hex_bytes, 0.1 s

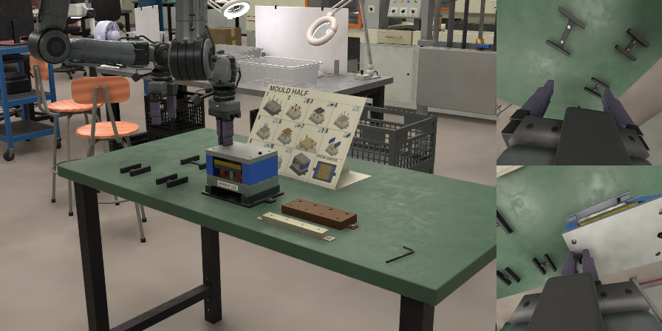R -77 475 1838, 0 100 0, 61 0 -79, 15. L -283 452 2072, 0 100 0, -37 0 -93, 94. Base. Camera 622, -1 29 96, 100 2 0

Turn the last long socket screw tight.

78A8007FE800800800D9580080080080080080000C800800800
